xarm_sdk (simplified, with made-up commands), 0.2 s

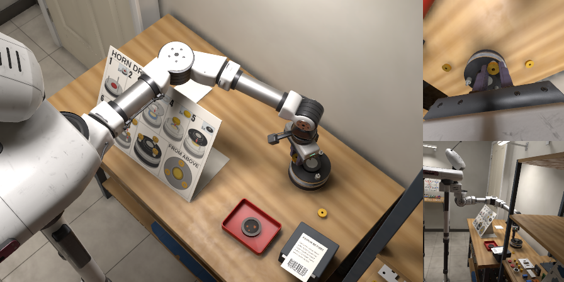R 751 -303 892, 1 1 -100, 35 94 1, 24. Base. Camera 62 -655 2195, 36 37 -85, 70 -72 -1
arm.set_servo_cartesian([751.0, -303.5, 892.3, 179.2, 0.4, 159.4])
arm.set_gripper_position(182)
base.move(0.0, 0.0, 0.0)

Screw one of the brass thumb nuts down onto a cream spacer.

arm.set_servo_cartesian([750.9, -303.5, 892.3, 179.2, 0.4, 159.4])
arm.set_gripper_position(298)
